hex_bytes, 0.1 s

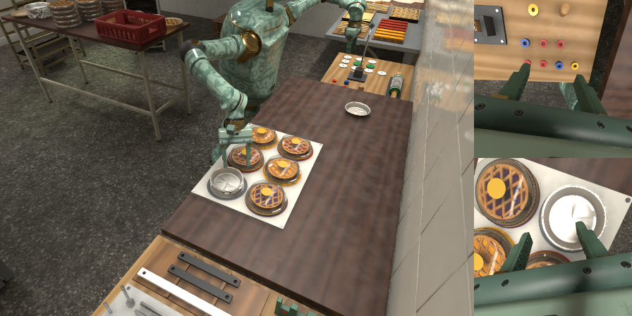R 2 695 765, 5 90 -43, -99 1 -10, 68. L 635 651 1658, 7 100 -5, -61 0 -79, 68. Base. Camera 790, 0 66 75, 100 0 0

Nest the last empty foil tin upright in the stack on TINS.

7766C57AC85A80173F622800800800800800800623800800800
